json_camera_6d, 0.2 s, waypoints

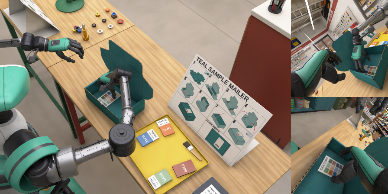R -186 -28 1502, -2 61 79, -70 -57 42, 78, tips 15 0 124, 24 93 125, 7 93 125, -10 40 66, -21 39 60. L -319 -179 1422, 56 47 68, -82 39 41, 37, tips 15 -21 124, 21 -73 125, 4 -73 125, -12 -73 121, -27 -75 109. Base. Camera 2048, 0 -61 -79
{"right": {"position": [-0.186, -0.028, 1.502], "rotation": [-0.712, 0.546, -0.442, -0.702, -0.574, 0.421], "gripper": 0.078, "thumb": [0.015, 0.000, 0.124], "index": [0.024, 0.093, 0.125], "middle": [0.007, 0.093, 0.125], "ring": [-0.010, 0.040, 0.066], "little": [-0.021, 0.039, 0.060]}, "left": {"position": [-0.319, -0.179, 1.422], "rotation": [0.077, 0.790, -0.608, -0.823, 0.394, 0.409], "gripper": 0.037, "thumb": [0.015, -0.021, 0.124], "index": [0.021, -0.073, 0.125], "middle": [0.004, -0.073, 0.125], "ring": [-0.012, -0.073, 0.121], "little": [-0.027, -0.075, 0.109]}, "base": [0.000, 0.000, 0.000]}

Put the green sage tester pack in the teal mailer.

{"right": {"position": [-0.183, -0.051, 1.469], "rotation": [-0.711, 0.546, -0.442, -0.702, -0.574, 0.421], "gripper": 0.064, "thumb": [0.015, 0.014, 0.125], "index": [0.024, 0.086, 0.126], "middle": [0.006, 0.086, 0.125], "ring": [-0.010, 0.040, 0.064], "little": [-0.021, 0.039, 0.058]}, "left": {"position": [-0.319, -0.179, 1.422], "rotation": [0.077, 0.791, -0.607, -0.823, 0.394, 0.409], "gripper": 0.037, "thumb": [0.015, -0.021, 0.124], "index": [0.021, -0.073, 0.125], "middle": [0.004, -0.073, 0.125], "ring": [-0.012, -0.073, 0.121], "little": [-0.027, -0.075, 0.109]}, "base": [0.000, 0.000, 0.000]}
